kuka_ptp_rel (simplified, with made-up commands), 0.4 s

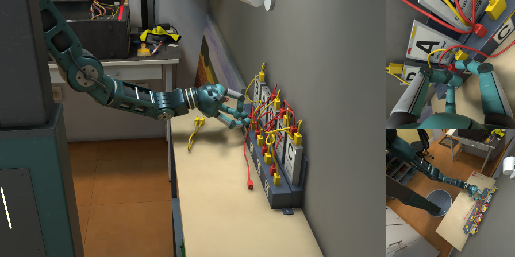R joints 65 19 43 -146 -49 -30, 226 -568 73, -1 -90 -44, 2 44 -90, 22, tips 0 15 119, 17 10 149, -21 12 149. Torso joints 719. Base. Camera -957 -283 688, 87 -10 -48, -11 -99 0

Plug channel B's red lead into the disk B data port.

PTP_REL {A1 -0.48, A2 -11.87, A3 25.31, A4 25.97, A5 6.41, A6 -30.26}
GRIP(21.1)
SET_index({index_x -5.8, index_y -2.5, index_z 2.7})
SET_middle({middle_x 1.4, middle_y -1.4, middle_z 1.9})
